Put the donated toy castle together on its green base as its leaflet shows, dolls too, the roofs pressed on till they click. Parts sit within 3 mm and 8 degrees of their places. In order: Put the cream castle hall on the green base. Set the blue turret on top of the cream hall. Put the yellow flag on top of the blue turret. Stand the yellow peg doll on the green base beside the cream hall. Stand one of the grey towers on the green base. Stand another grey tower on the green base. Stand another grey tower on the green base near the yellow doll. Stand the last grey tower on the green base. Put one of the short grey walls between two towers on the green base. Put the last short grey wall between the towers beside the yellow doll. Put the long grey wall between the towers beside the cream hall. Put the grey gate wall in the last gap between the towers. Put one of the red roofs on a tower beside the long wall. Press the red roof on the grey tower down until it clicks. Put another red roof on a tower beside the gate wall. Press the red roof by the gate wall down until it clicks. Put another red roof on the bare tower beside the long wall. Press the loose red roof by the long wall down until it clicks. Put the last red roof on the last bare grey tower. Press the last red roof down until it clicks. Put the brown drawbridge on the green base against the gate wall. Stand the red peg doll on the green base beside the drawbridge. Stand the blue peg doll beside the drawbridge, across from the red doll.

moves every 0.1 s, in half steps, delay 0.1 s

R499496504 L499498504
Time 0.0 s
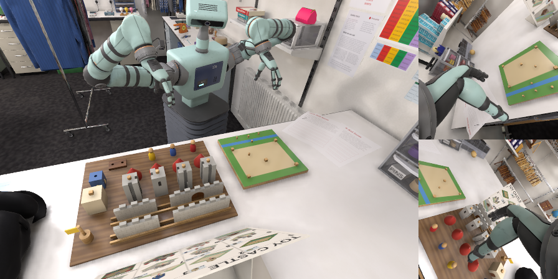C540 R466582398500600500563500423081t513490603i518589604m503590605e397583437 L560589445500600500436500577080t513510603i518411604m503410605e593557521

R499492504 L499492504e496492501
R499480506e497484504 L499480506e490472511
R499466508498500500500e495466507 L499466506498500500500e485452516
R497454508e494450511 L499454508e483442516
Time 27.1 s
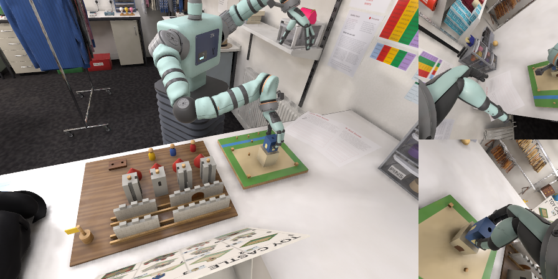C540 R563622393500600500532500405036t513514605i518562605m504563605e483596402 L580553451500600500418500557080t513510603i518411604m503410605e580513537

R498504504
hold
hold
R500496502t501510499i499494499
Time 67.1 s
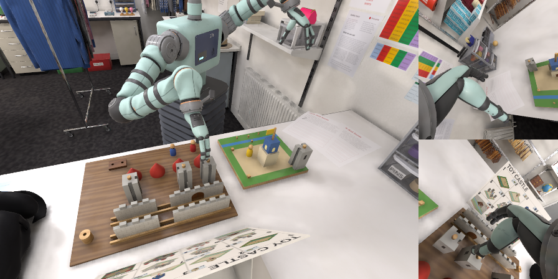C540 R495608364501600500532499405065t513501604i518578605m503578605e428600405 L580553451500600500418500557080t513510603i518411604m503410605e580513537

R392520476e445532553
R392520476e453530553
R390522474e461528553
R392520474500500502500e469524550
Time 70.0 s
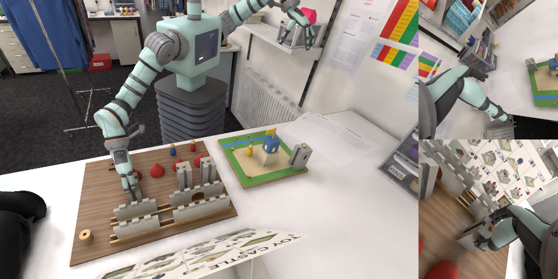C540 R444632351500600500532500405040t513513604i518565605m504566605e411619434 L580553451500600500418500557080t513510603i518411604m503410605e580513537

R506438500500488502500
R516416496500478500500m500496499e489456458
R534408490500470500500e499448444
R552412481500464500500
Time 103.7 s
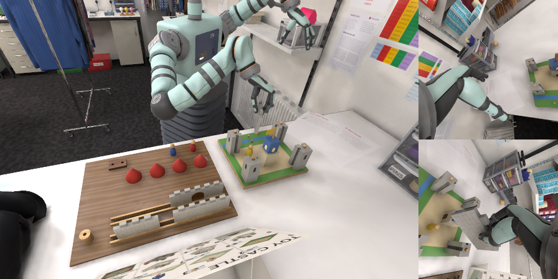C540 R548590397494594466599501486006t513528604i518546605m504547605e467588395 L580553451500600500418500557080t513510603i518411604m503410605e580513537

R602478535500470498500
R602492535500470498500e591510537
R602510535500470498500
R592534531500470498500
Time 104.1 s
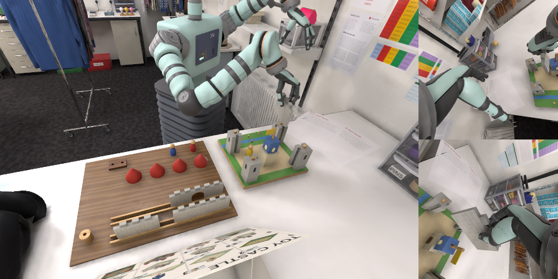C540 R568587402501594466600501506006t513528604i518546605m504547605e487588400 L580553451500600500418500557080t513510603i518411604m503410605e580513537

R572558525498472496500
R548572519498476496500t501511497i499493497
R524572510500480498500
R508560506500486498500
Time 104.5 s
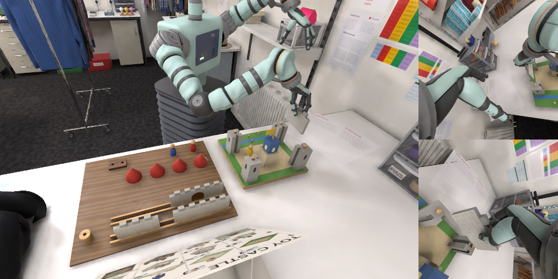C540 R585601408509594467596501527006t513528604i517546605m504547605e497594408 L581553451500600500418500557080t513510603i518411604m503410605e580513537

R502540504
R500520504t501510497
Ri500494498
hold
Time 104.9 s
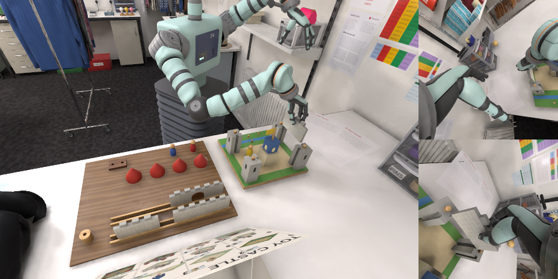C540 R586609408511594468595500532006t513528604i517546605m504547605e495599410 L580553451500600500418500557080t513510603i518411604m503410605e580513537

R498496502
Rm500497499
Rt501509498
Ri500494498
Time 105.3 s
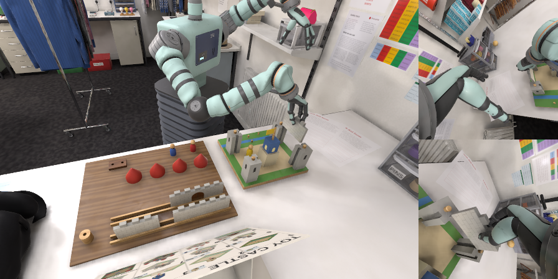C540 R586609408511594467595500532006t513528604i518547605m504547605e495599409 L580553451500600500418500557080t513510603i518411604m503410605e580513537

Rt500508497
R498498502t500507497i500495498
Rt500506498i499496499
R498496502
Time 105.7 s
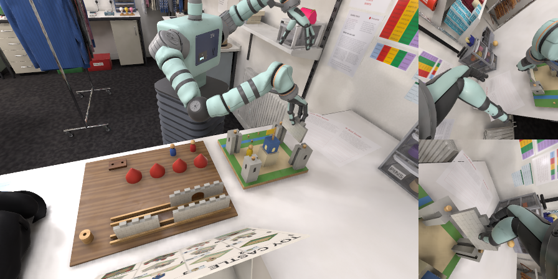C540 R586610408511594467595500532006t513528604i518546605m504547606e495600409 L580553451500600500418500557080t513510603i518411604m503410605e580513537

Rt501510497i499494498
Rm500497498
R498498502500498496500m500496498
R498498500500498492500
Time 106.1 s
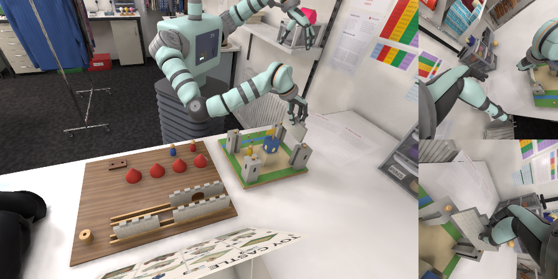C540 R586610408511594468595500532006t513528604i518546605m504547605e494600409 L580553451500600500418500557080t513510603i518411604m503410605e580513537

R500500500500500492500
R500500500498500494500
R498498502498500496500
hold
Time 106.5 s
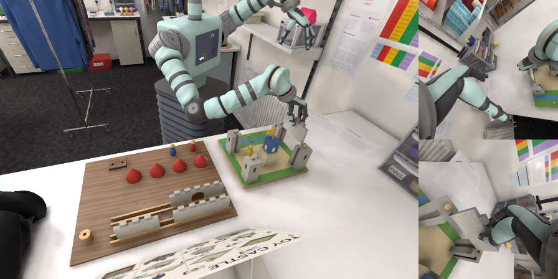C540 R586610407516593467595495532006t513528604i518546605m504547605e493602410 L580553451500600500418500557080t513510603i518411604m503410605e580513537

hold
R498496502504496500500
R498496502508494502500
hold
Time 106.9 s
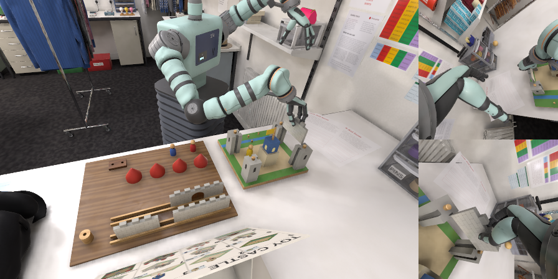C540 R586610407517594469594494534006t513528604i518546605m504547605e492602409 L580553451500600500418500557080t513510603i518411604m503410605e580513537

R498496502502498500500
R498496504
hold
hold
hold
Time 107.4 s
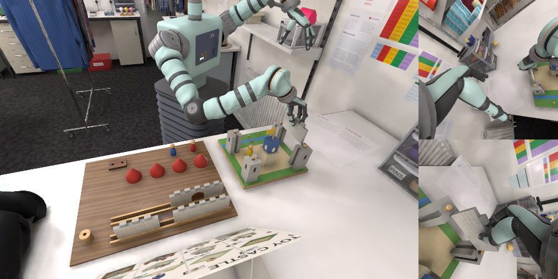C540 R586610407517594471593494535006t513528604i518546605m504547605e492601409 L580553451500600500418500557080t513510603i518411604m503410605e580513537

R500498502
R500500502500500502500
R500502502
R500504502
R498506504
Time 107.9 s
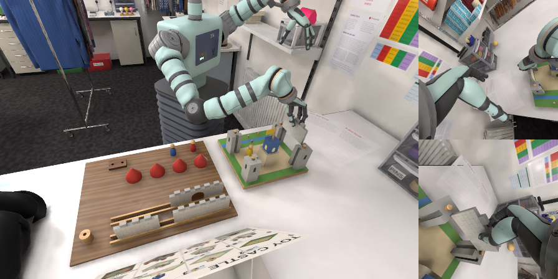C540 R586611407516594471594495535006t513528604i518546605m504547605e493601409 L580553451500600500418500557080t513510603i518411604m503410605e580513537

R498506504
R498506502
R498508502
R498506502
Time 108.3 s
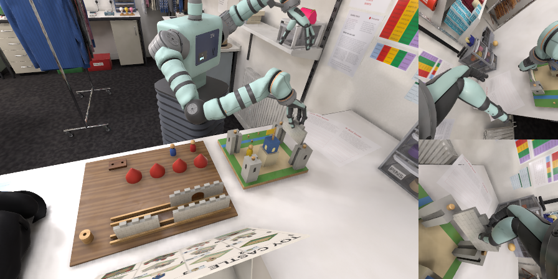C540 R586613407516594471594495535006t513528604i518546605m504547605e492603410 L580553451500600500418500557080t513510603i518411604m503410605e580513537

hold
hold
hold
R498510502
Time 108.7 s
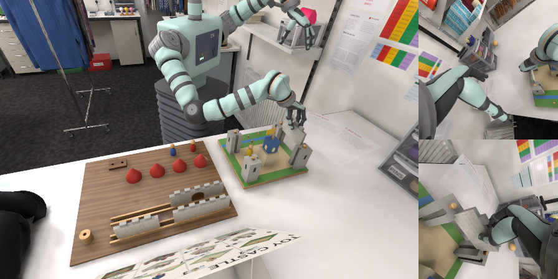C540 R586614407516594471594495535006t513528604i518546605m504547605e492603410 L580553451500600500418500557080t513510603i518411604m503410605e580513537

R498526502
R498544504
R498558504e492532520
R500562502
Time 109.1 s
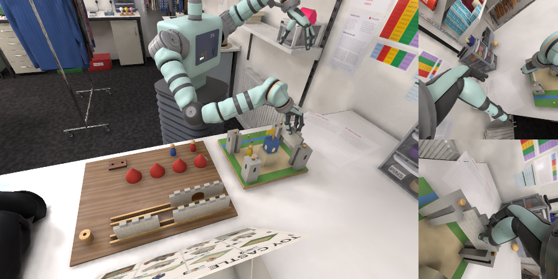C540 R586622407516594471594495535006t513528604i518546605m504547605e490606411 L580553451500600500418500557080t513510603i518411604m503410605e580513537

R500556502
R498540504
R498524504
R498512502
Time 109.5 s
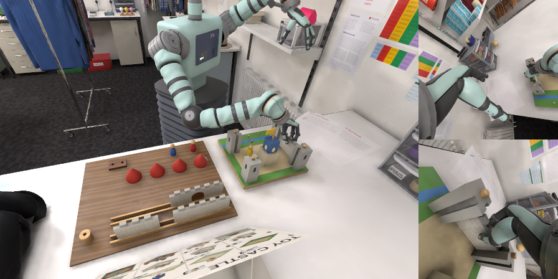C540 R586634407516595471594495535006t513528604i518546605m504547605e488612415 L580553451500600500418500557080t513510603i518411604m503410605e580513537

R498506502
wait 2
Rt500507498i500495498m500498499
R500494502t500502500i500498500m500499500
Rt500499500i500501500m500501500
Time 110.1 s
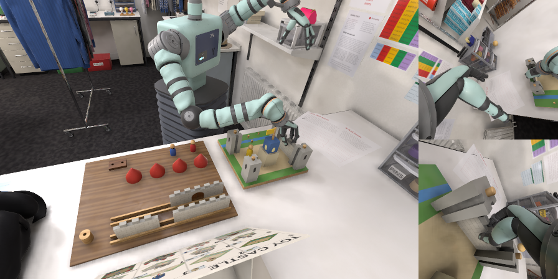C540 R586635407516594471594495535006t513528604i518546605m504547605e488613415 L580553451500600500418500557080t513510603i518411604m503410605e580513537

Rt500499500i500501500m500501500
R498494502t500499500i500502500m500502500
R498488502t500498500i500503500m500503500
R498476502t500495500i500507500m500507500
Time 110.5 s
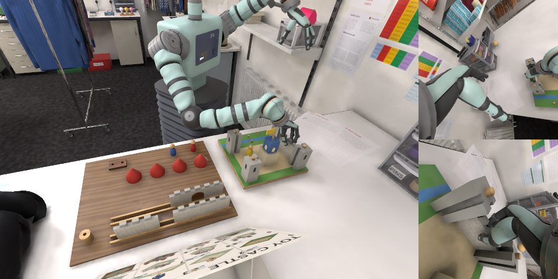C540 R586635407516594471594495535010t512526605i518548606m503548605e488613415 L580553451500600500418500557080t513510603i518411604m503410605e580513537

R498462502500502500500t500490500i500512500m500511500
R498436502502510500500t500493500
R494412500504516498500t500497500m500506500
R486398494506522498500
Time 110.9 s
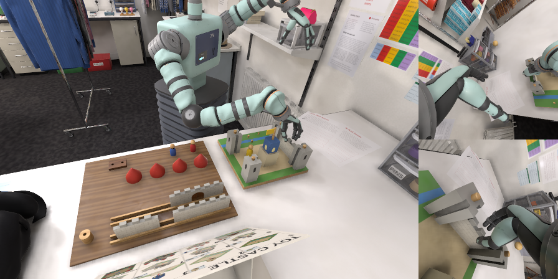C540 R586626407515595471595494532028t512518605i518559606m503558605e489609413 L580553451500600500418500557080t513510603i518411604m503410605e580513537

R478394488506526498500
R464398477506528498500e504462476
R448408467506528500500
R433430457506526500500
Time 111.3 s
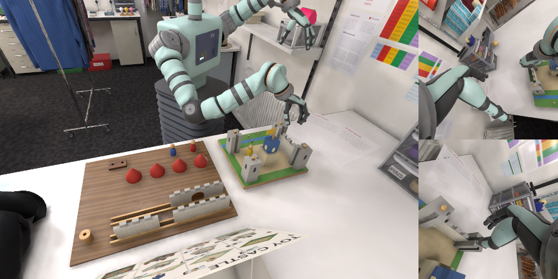C540 R581605404512596473599491513030t512518605i518561606m503561605e490601408 L580553451500600500418500557080t513510603i518411604m503410605e580513537

R419454449506526498500
R411478443506528498500
R409498441506528500500e428506481
R409512441506528500500e424514489
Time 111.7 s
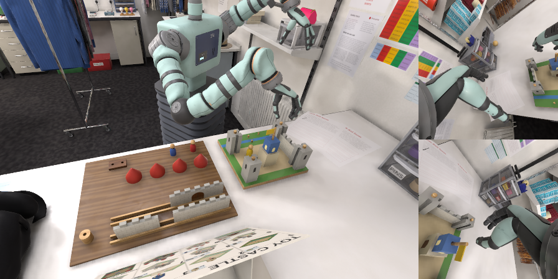C540 R564594393508597476599490492030t512518605i518561606m503561605e479597401 L580553451500600500418500557080t513510603i518411604m503410605e580513537

R411520443506528500500e420516493
R411526443506526500500e420516499
R411526443506526500500e422516503
R411524443506528500500e426514507
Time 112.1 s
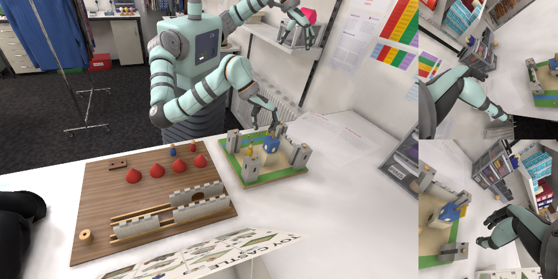C540 R544598379505598479595489472030t512518605i518561606m503561605e461601399 L580553451500600500418500557080t513510603i518411604m503410605e580513537

R411526443506528500500e430512511
R411524443506528500500e432510515
R409524443506528500500e438510517
R411524443506528500500e444512519
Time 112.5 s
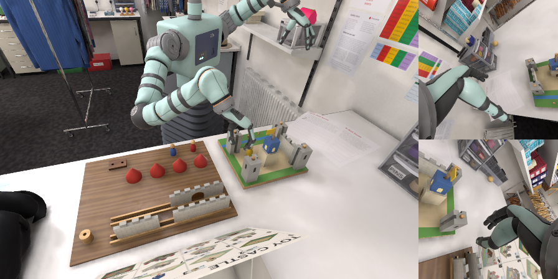C540 R527604368502598483589490455030t512518605i518561606m503561605e445603402 L580553451500600500418500557080t513510603i518411604m503410605e580513537

R411526443506528500500e450510519
R411524443504528500500e456510519
R409524443504528500500e462508519
R409524443506528500500e468506518
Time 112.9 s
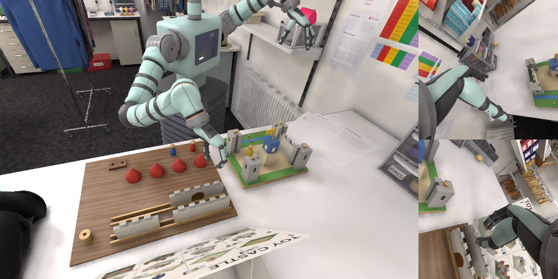C540 R505610353500599488575492435030t512518605i518561606m503561605e434606406 L580553451500600500418500557080t513510603i518411604m503410605e580513537

R411524443506528500500
R411526443504528500500
R409524443504528500500
R409524443506528498500
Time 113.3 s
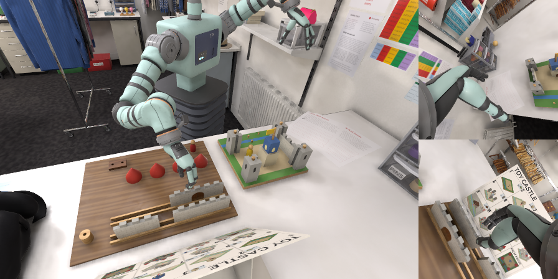C540 R485616340499600493560495420030t512518605i518561606m503561605e427606409 L580553451500600500418500557080t513510603i518411604m503410605e580513537

R411526443504528500500
R413528445504528500500e500498498
R419528449504524500500
R435526459504518500500
